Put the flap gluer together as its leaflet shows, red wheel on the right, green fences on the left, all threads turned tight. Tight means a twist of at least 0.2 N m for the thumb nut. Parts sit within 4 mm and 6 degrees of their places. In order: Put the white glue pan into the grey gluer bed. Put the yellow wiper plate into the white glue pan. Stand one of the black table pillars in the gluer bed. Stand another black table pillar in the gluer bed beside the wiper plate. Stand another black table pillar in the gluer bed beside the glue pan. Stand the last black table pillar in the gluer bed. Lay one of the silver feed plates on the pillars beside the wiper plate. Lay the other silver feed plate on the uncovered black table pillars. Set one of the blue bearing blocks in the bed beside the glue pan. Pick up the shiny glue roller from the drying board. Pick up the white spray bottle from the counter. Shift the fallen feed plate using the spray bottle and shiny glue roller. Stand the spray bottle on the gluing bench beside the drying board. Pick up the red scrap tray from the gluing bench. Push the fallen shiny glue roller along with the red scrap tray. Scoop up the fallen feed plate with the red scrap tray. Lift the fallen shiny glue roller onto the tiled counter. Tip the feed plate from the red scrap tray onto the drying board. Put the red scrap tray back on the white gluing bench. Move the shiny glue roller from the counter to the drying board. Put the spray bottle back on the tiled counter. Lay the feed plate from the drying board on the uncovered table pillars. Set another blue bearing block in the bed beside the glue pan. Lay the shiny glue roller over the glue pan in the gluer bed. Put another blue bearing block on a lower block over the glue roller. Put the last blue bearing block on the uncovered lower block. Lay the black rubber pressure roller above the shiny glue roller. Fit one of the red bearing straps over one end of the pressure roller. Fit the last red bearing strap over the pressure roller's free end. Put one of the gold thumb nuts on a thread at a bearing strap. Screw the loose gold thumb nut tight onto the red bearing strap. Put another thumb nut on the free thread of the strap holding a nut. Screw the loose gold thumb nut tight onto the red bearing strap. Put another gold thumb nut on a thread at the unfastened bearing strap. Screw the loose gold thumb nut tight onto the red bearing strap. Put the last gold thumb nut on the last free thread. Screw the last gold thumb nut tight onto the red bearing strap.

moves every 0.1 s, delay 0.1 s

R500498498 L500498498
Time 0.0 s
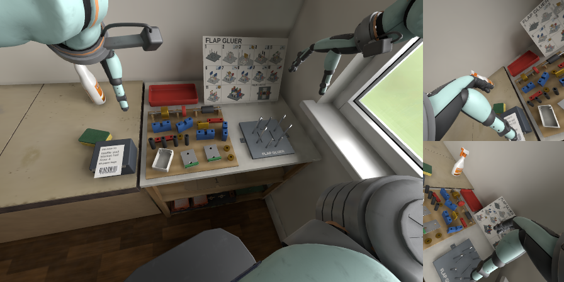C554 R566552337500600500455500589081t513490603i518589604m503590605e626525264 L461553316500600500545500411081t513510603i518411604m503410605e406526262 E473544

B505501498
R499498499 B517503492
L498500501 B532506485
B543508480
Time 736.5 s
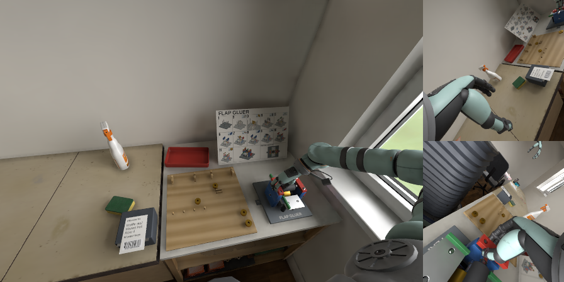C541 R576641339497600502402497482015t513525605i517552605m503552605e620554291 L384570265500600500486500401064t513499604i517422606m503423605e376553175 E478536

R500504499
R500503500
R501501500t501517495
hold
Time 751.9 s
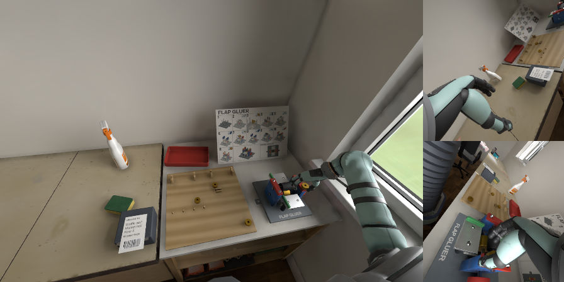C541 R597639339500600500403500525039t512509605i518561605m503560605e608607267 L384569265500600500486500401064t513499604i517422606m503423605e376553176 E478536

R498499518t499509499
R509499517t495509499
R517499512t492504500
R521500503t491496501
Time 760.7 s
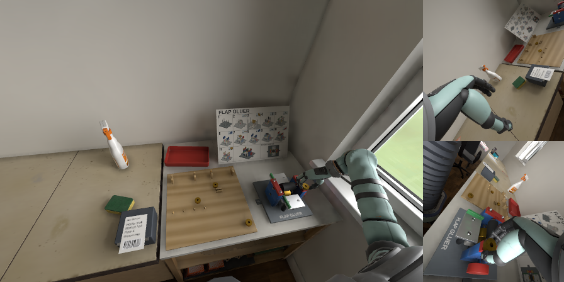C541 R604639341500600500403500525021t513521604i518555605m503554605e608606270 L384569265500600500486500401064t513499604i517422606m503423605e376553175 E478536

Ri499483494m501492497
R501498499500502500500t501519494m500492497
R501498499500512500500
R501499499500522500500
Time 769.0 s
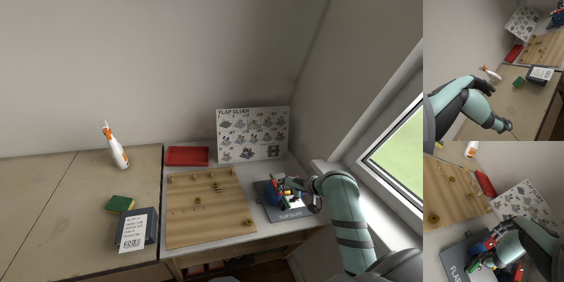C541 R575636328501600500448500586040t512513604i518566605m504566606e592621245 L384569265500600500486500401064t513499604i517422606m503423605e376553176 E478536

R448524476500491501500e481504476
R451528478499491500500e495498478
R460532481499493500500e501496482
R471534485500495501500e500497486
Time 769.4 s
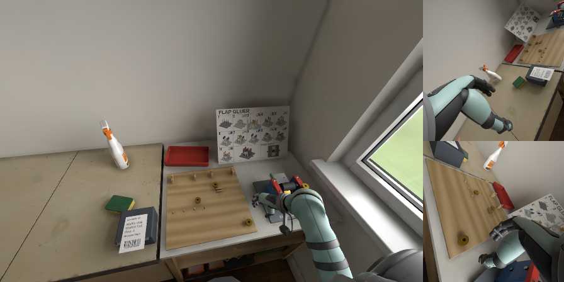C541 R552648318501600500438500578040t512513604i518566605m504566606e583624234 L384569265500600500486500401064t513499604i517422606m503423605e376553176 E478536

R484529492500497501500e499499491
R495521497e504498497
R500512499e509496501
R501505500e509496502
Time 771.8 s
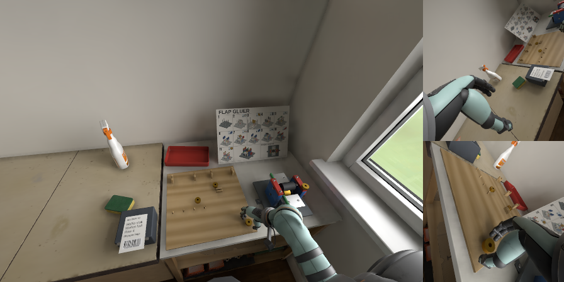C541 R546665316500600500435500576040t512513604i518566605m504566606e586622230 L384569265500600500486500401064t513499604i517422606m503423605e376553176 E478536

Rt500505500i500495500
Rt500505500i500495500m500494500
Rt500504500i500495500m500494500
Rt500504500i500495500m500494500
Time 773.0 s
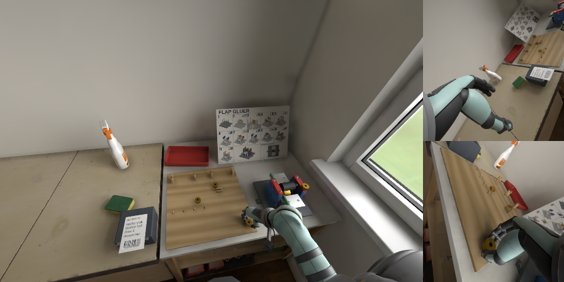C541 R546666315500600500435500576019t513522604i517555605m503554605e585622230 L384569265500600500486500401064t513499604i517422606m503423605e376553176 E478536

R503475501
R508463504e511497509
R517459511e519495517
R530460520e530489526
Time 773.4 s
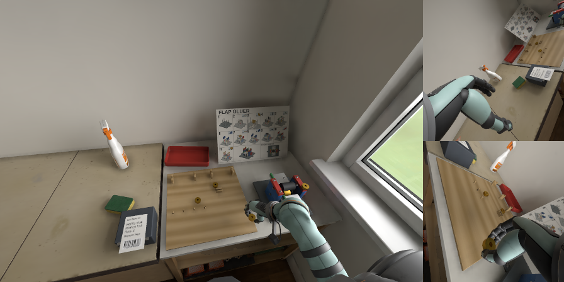C541 R548653317500600500435500576019t513522604i518555605m503553605e588621233 L384569265500600500486500401064t513499604i517422606m503423605e376553176 E478536

R539465527e534485530
R544470530e532482530
R546473531e529480528
R546475532e525479527
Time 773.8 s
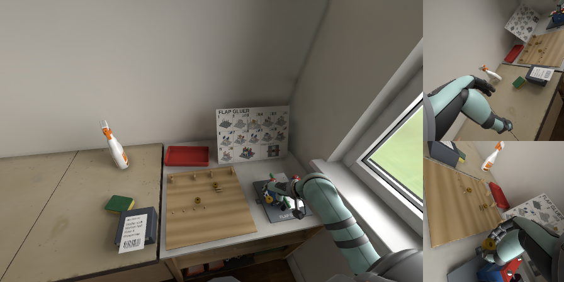C541 R565639329500600500435500576019t513522604i518555605m503553605e602615245 L384569265500600500486500401064t513499604i517422606m503423605e376553175 E478536

R546477532500500500500e521480527
R546477532e517480527
R547480531e514481526
R547485531e510483527
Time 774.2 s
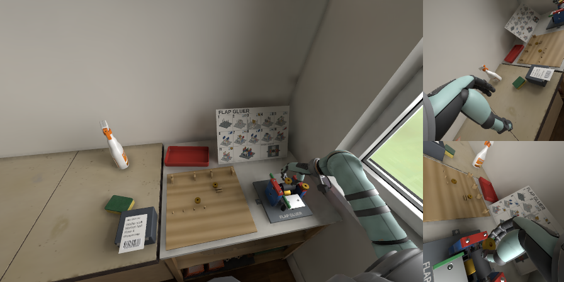C541 R586629344499600499435500576019t513522604i518555605m503553605e612606257 L384569265500600500486500401064t513499604i517422606m503423605e376553175 E478536

R539496527e503490523
R527510518e496499516
R516518510
R506518503
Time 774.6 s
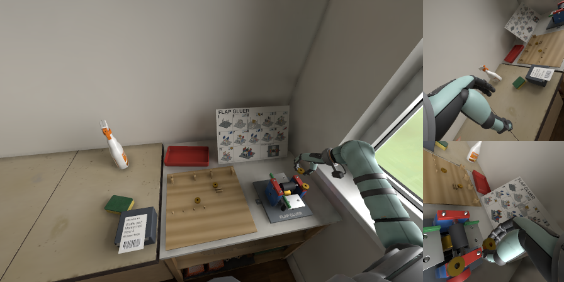C541 R601630354499600499435500576019t513522604i518555605m503553605e614601267 L384569265500600500486500401064t513499604i517422606m503423605e376553175 E478536

R501513499
hold
hold
hold
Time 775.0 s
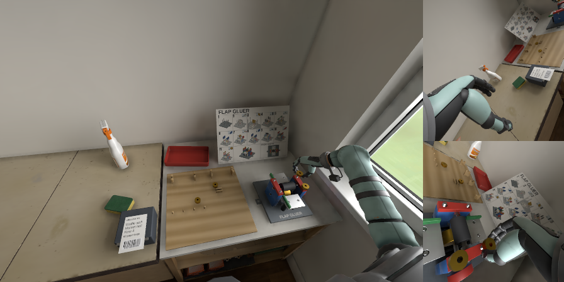C541 R602635354500600500435500576019t513522604i518555605m503553605e612603268 L384569265500600500486500401064t513499604i517422606m503423605e376553175 E478536

Rt500510498
hold
R499498498
hold
hold
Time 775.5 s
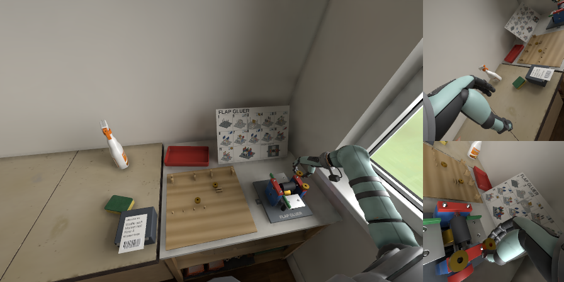C541 R602635354500600500435500576019t513522604i518555605m503553605e612603267 L384569265500600500486500401064t513499604i517422606m503423605e376553175 E478536

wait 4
R500500500
R501502500
R501503500
R500503500
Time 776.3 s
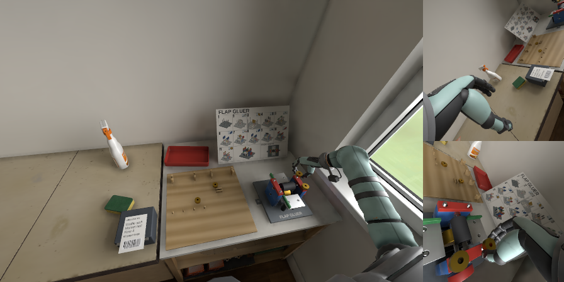C541 R602636354500600500435500576019t513522604i518555605m503553605e611603268 L384569265500600500486500401064t513499604i517422606m503423605e376553175 E478536

R500503499
R500502499500501500500
R500500499500508500500
R500499499500517500500
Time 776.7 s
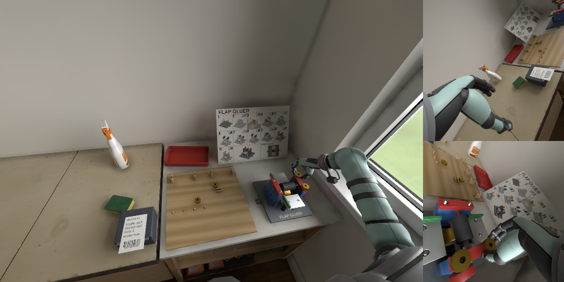C541 R602638354500600500435500576019t513522604i518555605m503553605e611604268 L384569265500600500486500401064t513499604i517422606m503423605e376553175 E478536

R501499499500529500500e493511486
R501499499500538500500
R500499499500537500500
R500499499500529500500
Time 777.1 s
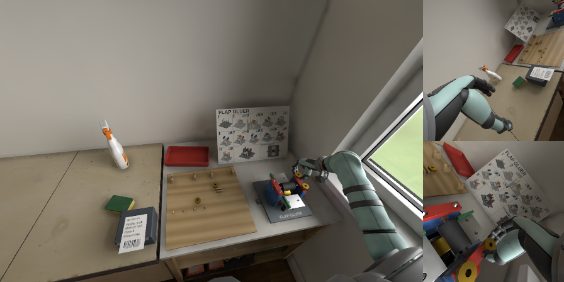C541 R602638355500600499472501596019t512522604i518555605m503553605e608608262 L384569265500600500486500401064t513499604i517422606m503423605e376553175 E478536

R501498499501516500500
hold
R500499499500501500500
hold
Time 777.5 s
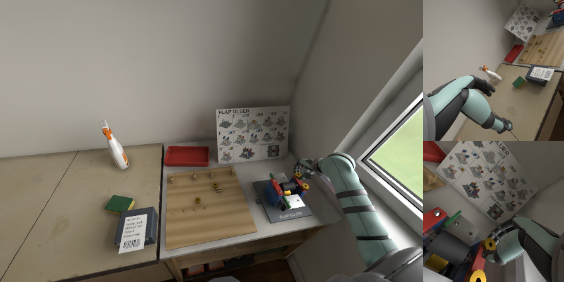C541 R602638355500600500499500600019t512522604i518555605m503553605e606611260 L384569265500600500486500401064t513499604i517422606m503423605e376553175 E478536

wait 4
Rt501505499i500497499m500498499
Rt500499500i500499500m500499500
Ri500501500m500501500
Rt500498500i500502500m500502500
Rt500498500i500502500m500503500
Rt500497500i500503500m500503500
Ri500503500m500505500
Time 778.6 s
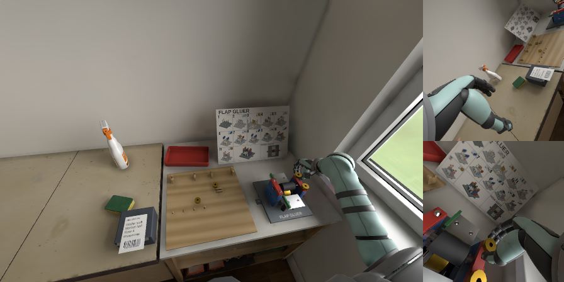C541 R602638355500600500499500600024t511520604i518557605m503556606e605611261 L384569265500600500486500401064t513499604i517422606m503423605e376553175 E478536

Rt501498500
hold
Rt501500500i499501500
R501499501
R501500504e496502505
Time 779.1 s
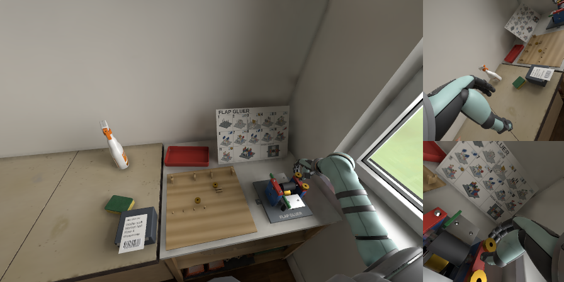C541 R602638355500600500499500600030t512518604i518560605m503560606e605611261 L384569265500600500486500401064t513499604i517422606m503423605e376553175 E478536

R496500506
R489499506t501501500
R488499510
R492499516t503505500
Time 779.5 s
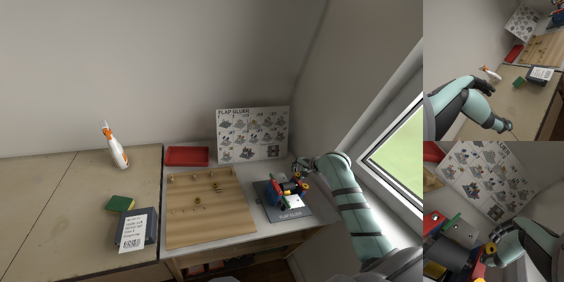C541 R600638357500600500499500600034t511514605i517560605m503560606e603612263 L384569265500600500486500401064t513499604i517422606m503423605e376553176 E478536

R501499518t502507499
R512499516t500508499
R518499507t498507499
R521499495t495504499
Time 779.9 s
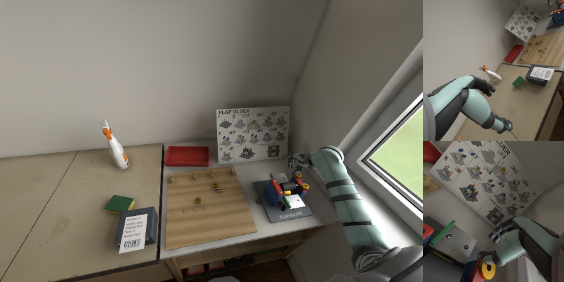C541 R600638364499600499499501600030t517518604i517560605m503560606e603611270 L384569265500600500486500401064t513499604i517422606m503423605e376553175 E478536

R517499486t494500500
R508500481t493495501
R498500481t496491502
R489500486t499489502
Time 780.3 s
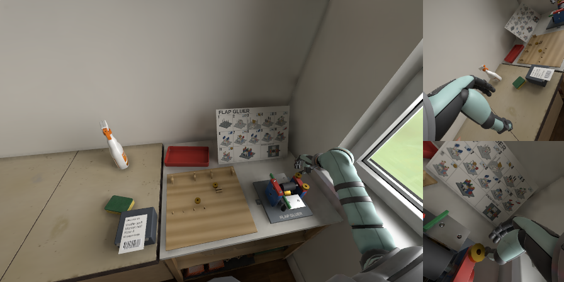C541 R605638360499600500499500600020t511528602i517560605m503560606e605610265 L384569265500600500486500401064t513499604i517422606m503423605e376553175 E478536

R484499493t502490502
R482499500t505492501
R485499508t507497501e491505509
R491499516t508501500
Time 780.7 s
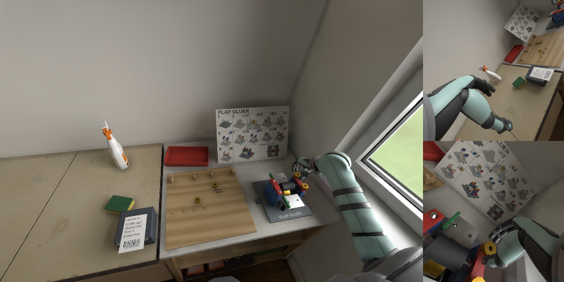C541 R600639357500600500499500600035t507513605i517560605m503560606e604611263 L384569265500600500486500401064t513499604i517422606m503423605e376553176 E478536

R500498518t506506500
R511498516t503509499
R518499507t499510499
R521499496t496509499
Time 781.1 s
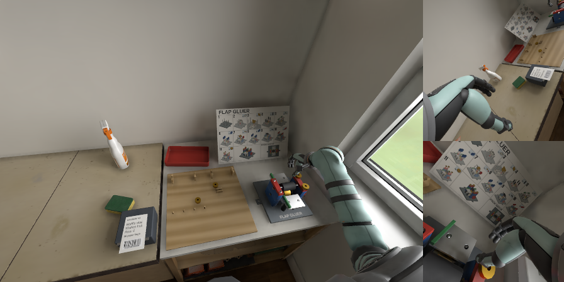C541 R600639364499600499499501600036t520512605i517560605m503560606e603611270 L384569265500600500486500401064t513499604i517422606m503423605e376553175 E478536

R518500487t494503500
R509501481t492496501
R499501480t491490502
R490501483t494483504
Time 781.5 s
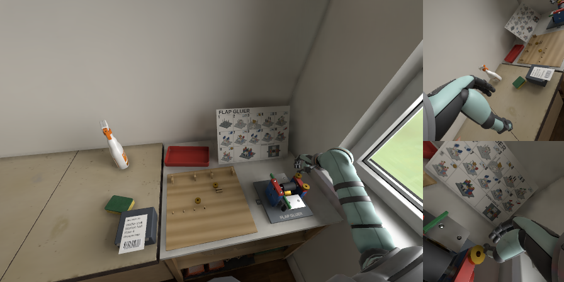C541 R605638360500600500499500600015t515533601i517560605m503560606e605610265 L384569265500600500486500401064t513499604i517422606m503423605e376553175 E478536

R484500491t498481504
R481499499t504484503
R484499508t507491501
R490499516t509498500
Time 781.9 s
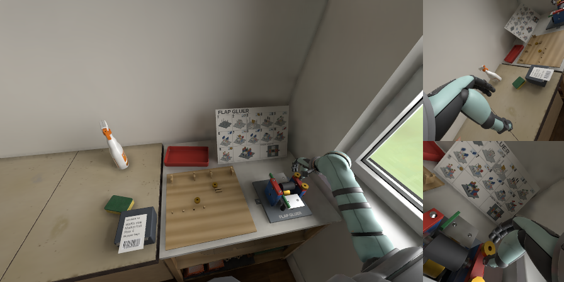C541 R600639357500600500499500600035t505513605i517560605m503560606e604612263 L384569265500600500486500401064t513499604i517422606m503423605e375553176 E478536

R501499518t506502500
R512499515t504508500
R518499506t500511500e502497506
R521499496t496512499
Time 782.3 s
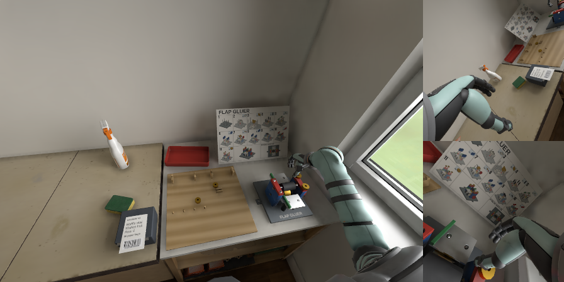C541 R600639364499600499499501600041t520507605i517560605m503560606e603610270 L384569265500600500486500401064t513499604i517422606m503423605e376553175 E478536

R518500487t490508499
R511501480t488500500
R501501479t487491502
R492502483t489482504
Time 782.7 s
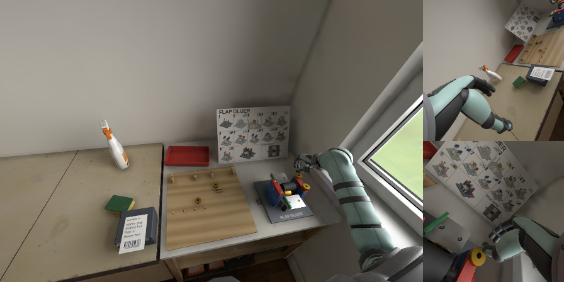C541 R605638360499600500500500600013t519534600i517560605m503560606e606610265 L384569265500600500486500401064t513499604i517422606m503423605e376553174 E478536

R486502489t494475505
R482502497t499472506
R482501506t507475504
R488499514t513488502
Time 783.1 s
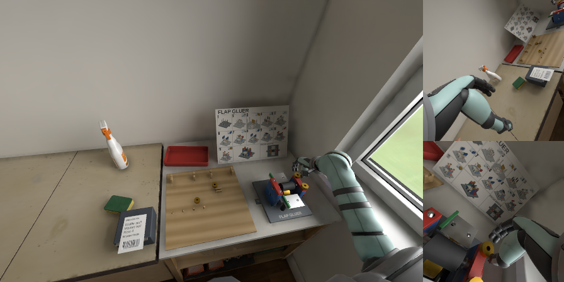C541 R600639357500600500499500600031t499517603i517560605m503560606e603611263 L384569265500600500486500401064t513499604i517422606m503423605e375553175 E478536

R499499517t513498501
R510499516t511506501
R517499508t506513501
R521499497t499517501
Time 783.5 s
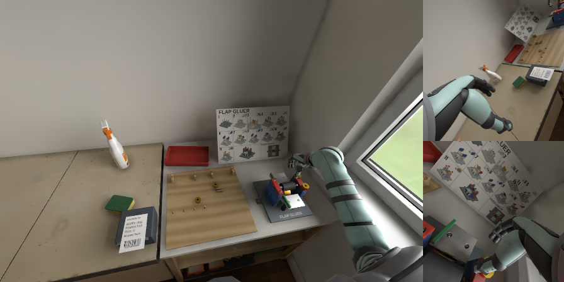C541 R600639364499600499499501600049t519498604i517560605m503560606e603611270 L384569265500600500486500401064t513499604i517422606m503423605e376553176 E478536

R519500488t494519500
R512500483t487518500e503502484
R505501483t482515500
R497502486t481510500
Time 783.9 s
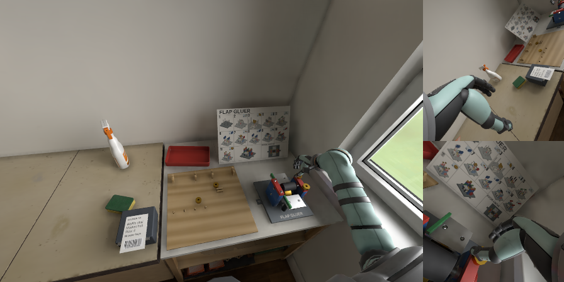C541 R605638360499600500500500600032t533516603i517560605m503560606e606610266 L385569265500600500486500401064t513499604i517422606m503423605e377553175 E478536

R491501492t481506500
R488500500t483504499
R489500509t483503499
R494500516t485503498
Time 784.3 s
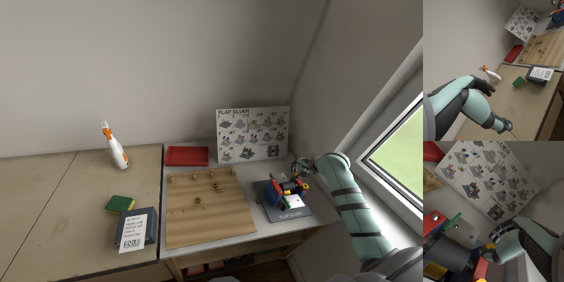C541 R600639357500600500499500600026t517521604i517560605m503560606e604612263 L384569265500600500486500401064t513499604i517422606m503423605e376553176 E478536

R503500518
R514500515
R517500509t490503498
R511500503t494498500
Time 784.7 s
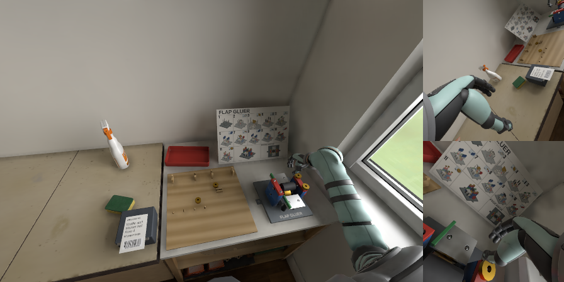C541 R600639364499600500499500600023t508525603i517560605m503560606e603611269 L384569265500600500486500401064t513499604i517422606m503423605e377553175 E478536

Rt505495502
Rt509494502
R499498499t509496502
Rt506497501
